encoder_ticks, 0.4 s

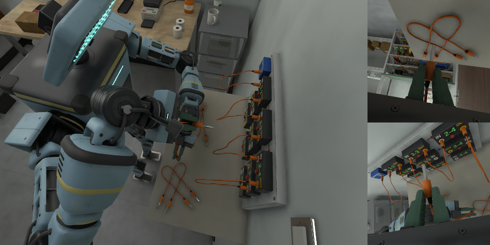R joints 121 48 -65 118 90 -86 83, 423 -149 486, 63 34 -70, 1 -90 -43, 13. L joints 75 16 -83 99 86 -47 153, 368 -136 112, -11 -75 -65, 98 -17 3, 13. Torso joints 512. Base. Camera 449 -366 896, -10 46 -88, 98 22 0
3425,2590,1305,3385,3077,1065,2994,13,2900,2236,1102,3171,3022,1515,3785,13,512,0,0,2048

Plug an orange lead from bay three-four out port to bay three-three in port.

3320,2666,1303,3472,3018,1167,3026,0,2947,2257,1086,3229,2936,1495,3789,1,512,0,0,2048
